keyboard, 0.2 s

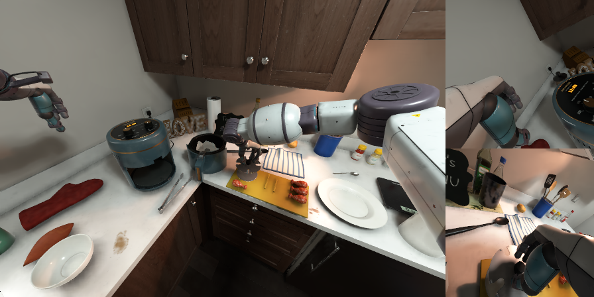R 139 528 618, 0 100 0, 89 0 46, 37, tips 22 30 153, 34 86 154, 9 88 154. L -549 217 461, -13 97 22, 51 25 -82, 49, tips 22 -23 153, 30 -93 154, 6 -93 154. Base. Head 0 36. Camera 1547, 0 59 81, 100 0 0

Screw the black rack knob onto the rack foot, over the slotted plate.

R> a1 s1 q19 z2 thumb 0 1 0 middle 0 -2 1 L> x1
